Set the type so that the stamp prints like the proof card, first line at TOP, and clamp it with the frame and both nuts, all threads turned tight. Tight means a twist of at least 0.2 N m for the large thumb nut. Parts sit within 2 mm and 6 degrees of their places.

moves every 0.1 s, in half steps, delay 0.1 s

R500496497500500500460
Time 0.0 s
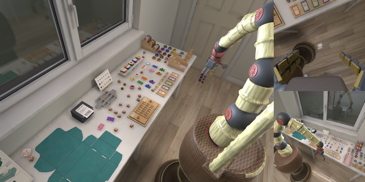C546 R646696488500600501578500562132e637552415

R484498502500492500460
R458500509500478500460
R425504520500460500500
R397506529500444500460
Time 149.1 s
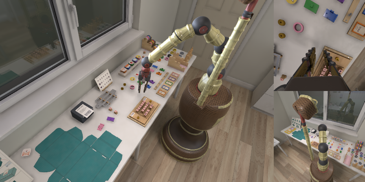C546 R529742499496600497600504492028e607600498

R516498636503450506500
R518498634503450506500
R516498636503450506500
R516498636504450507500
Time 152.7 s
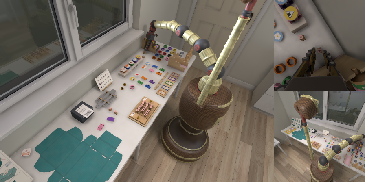C546 R547749668477597488453500588028e613655587

R498496493498552490500
R498498493498570487500
R498496493498582487500
R498496493498586487500
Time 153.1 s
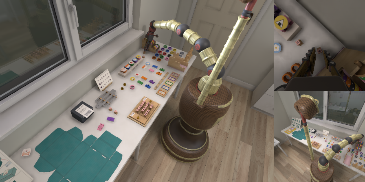C546 R546749667480598493485504599028e612651584

R498498493500586489500
R500498492503586491500
R498496493504584493500
R498496493504580496500
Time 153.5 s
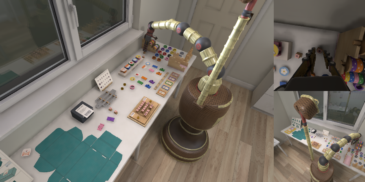C546 R545749666487599505551502586028e609645579

R500498494504564499500
R501498496503546500500
R501494499503524500500
hold
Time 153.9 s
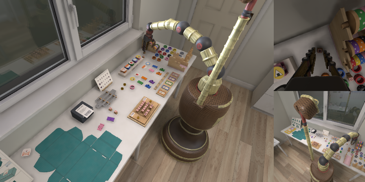C546 R545749665492599511581500558028e608643577

R503498497
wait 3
R503496500
R504494501
hold
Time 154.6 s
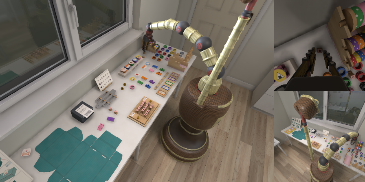C546 R545749665492599512582500558028e608643576

hold
hold
R500510500
R499524501499502501500
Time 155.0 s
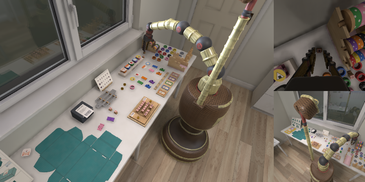C546 R545749665492599512582500558028e608643577

R499528501
R500518503500502500485
R501508501
R501504499501500501500
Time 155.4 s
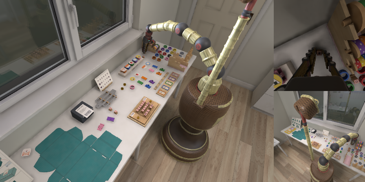C546 R545755666493599511582500557028e607647578

hold
hold
hold
hold
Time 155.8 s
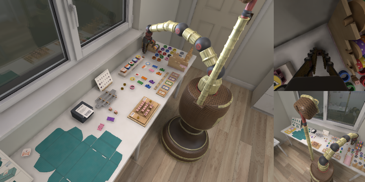C546 R545755666492599512582500557018e607647578

hold
R501496499500500500493
hold
R501496499500500500504
hold
R504484496
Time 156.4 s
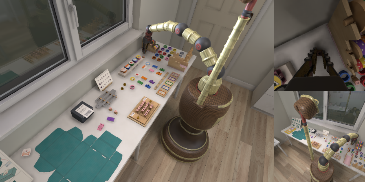C546 R544755666492599511582500557018e607647578

R506462494
R505438474500502500500
R503430439499508499500
R498438404499514499500
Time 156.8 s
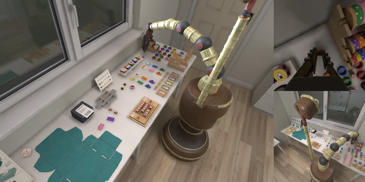C546 R545747663492599512583500556018e608642576

R497460380499518499500
R494482369497518500500
R491494366496520499500
R489494367496520499500
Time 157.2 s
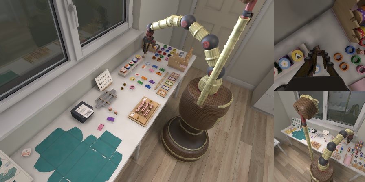C546 R544741638493599512589501545018e609624561

R491496366496520499500
R491496366497520500500
R491496366499522499500
R491496366499520499500
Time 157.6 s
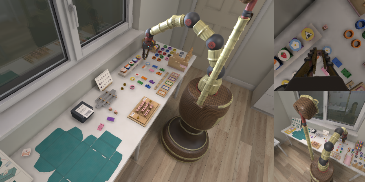C546 R540740607496599512596500530018e609612543

R491496366497520500500
R491494369497520500500
R492496367497522500500
R491496369497520500500
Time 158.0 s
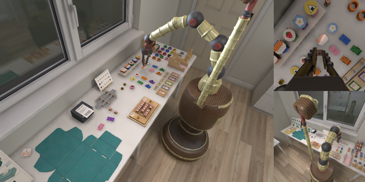C546 R538740583497599512599500517018e610607532

R491496366497520500500
R489494367497520500500
R489496367497520500500
R491496369497520500500
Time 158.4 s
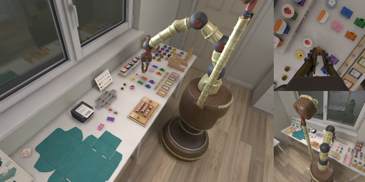C546 R536740552499599512600500501018e610602516

R491496369499522499500
R489494367499522499500
R489496367497520500500
R489494367499520501500
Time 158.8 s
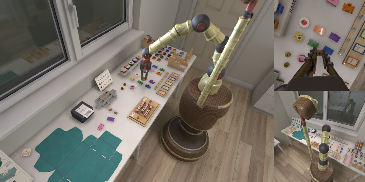C546 R533740528502599512599500487018e610601507

R489494367499520501500
R488494366499520499500
R488496366497520500500
R488496366499520501500
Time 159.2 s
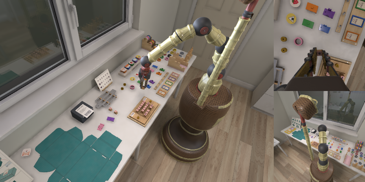C546 R531739498504599512596500472018e607602492

R489496367499520501500
R488494366499522499500
R488496366499522499500
R488498366500520500500
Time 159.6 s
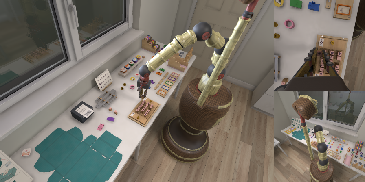C546 R528739470506599512591500458018e604605480

R489502367499520501500
R491510386499518501500
R496522421497512500500
R499522458497506500500
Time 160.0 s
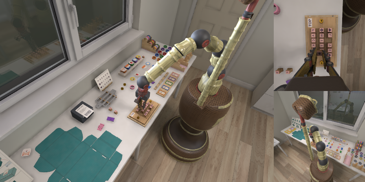C546 R526741449507599512585500448018e601609471

R500510486
R500500497499502501500
hold
hold
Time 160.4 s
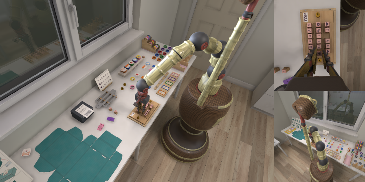C546 R526743445507599511584500446018e599611469

R501510499
R500520500
R501524501
R501516501499500501500
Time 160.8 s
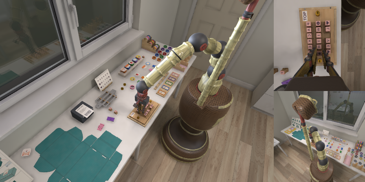C546 R526747445507599511584500446018e597613468

hold
hold
hold
hold
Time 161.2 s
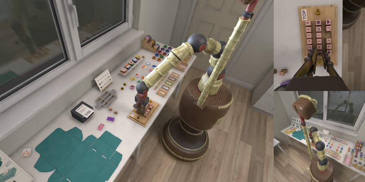C546 R526748445507599510584500446018e597613468

R501502499
R504508499
R504512499
R503512500
hold
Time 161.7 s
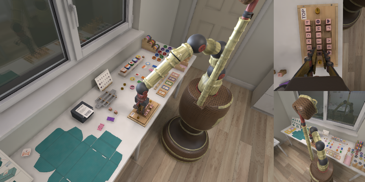C546 R526751445507599510584500446018e596615467

hold
R503500500500500500510
R503500500500500500505
hold
hold
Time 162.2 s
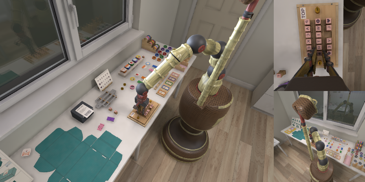C546 R526751445507599510584500446018e596615467

hold
hold
hold
R503494500
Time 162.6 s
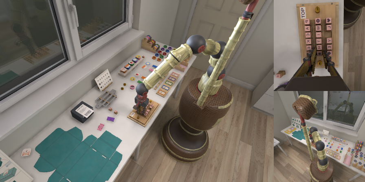C546 R526752445507599510584500446023e596615467

R501490499
R500472497
R500456500
R509452525
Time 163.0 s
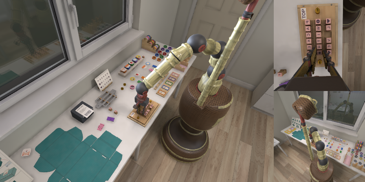C546 R526747445507599510584500446023e598613468

R519460558499502501505
R530476596499504501500
R537488620499504501500
R542496632
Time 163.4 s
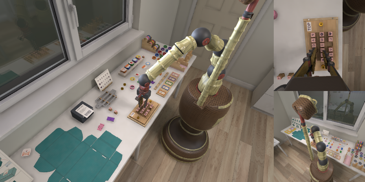C546 R530742459506599509583500444025e602607474

R542498632500502500500
R542498632500504500500
R542498632499504501500
R543496634
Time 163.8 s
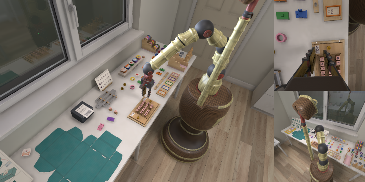C546 R539742490505600507582500442028e611601491

R543496634501502501500
R542498632501504501500
R542498632
R542498632500502500500
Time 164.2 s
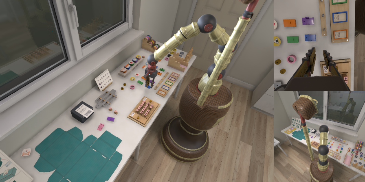C546 R546742514504600506581500441028e615598500

R540496634501502501500
R542498635501504501500
R543498634501504501500
R540498634
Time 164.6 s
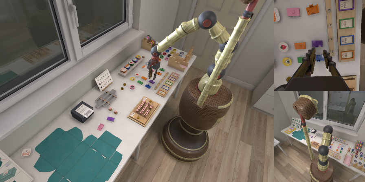C546 R555742541503600505579500439028e620598511

R540498634500502500500
R540498634500502500500
R540498634501504501500
R540498634501504501500
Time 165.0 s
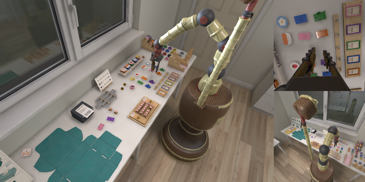C546 R564743572503600503578500437028e622599526

R540496634
R542496635500502500500
R542498635500502500500
R541498636501504501500
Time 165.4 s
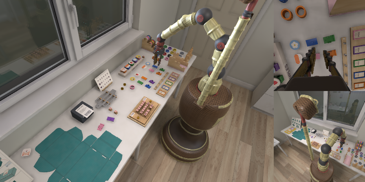C546 R571743596502600502577500436028e624602537

R539498635501504501500
R540498634
R539498635500502500500
R541500636499502501500
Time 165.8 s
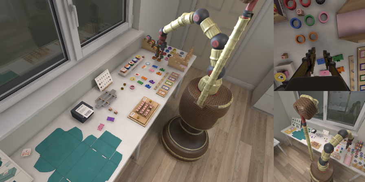C546 R580743627501600501575500434028e626611556

R541502636500504503500
R542508632
R539516624501502501500
R528528594
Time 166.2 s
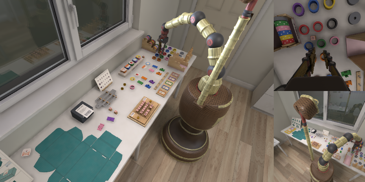C546 R589745654500600499574500433028e629623572

R517534558503502500500
R506522523503502500500
R501506504
R499496499
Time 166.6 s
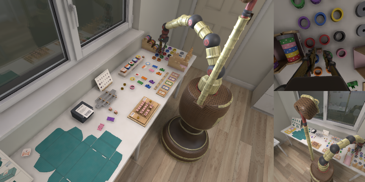C546 R591750662500600499573500432028e629629578

hold
hold
hold
R497498497
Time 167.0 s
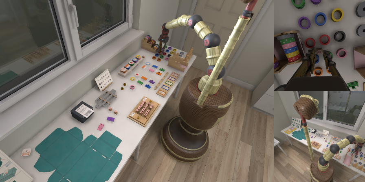C546 R591750662500600500573500432028e629629578

hold
hold
hold
R499502496500492500500
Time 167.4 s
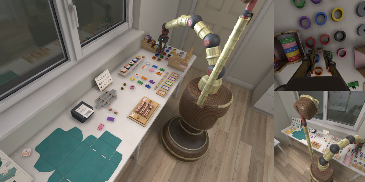C546 R591750662500600500573500432028e629629578

R500510494500484500500
R500512494
R500508497
R501508499
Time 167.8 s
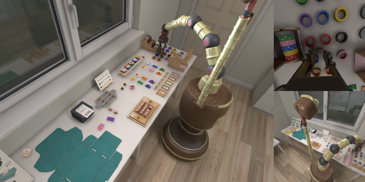C546 R591753662500600500578500437028e628631578

R503512497500498500485
R503510497
R500506497
hold
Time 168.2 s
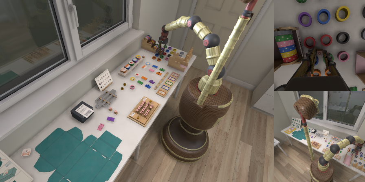C546 R591755662500600500578500438027e628632579

hold
hold
hold
hold
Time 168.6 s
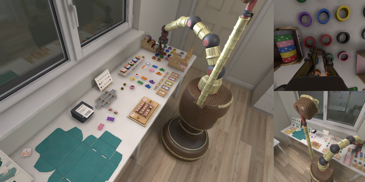C546 R591755662500600500578500438018e628632579

R501496499500500500493
hold
R500496497500500500504
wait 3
R503496497
hold
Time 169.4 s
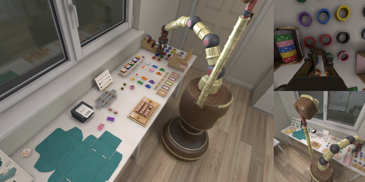C546 R591755661500600500578500438018e628632579

hold
hold
R500472497
R500446492
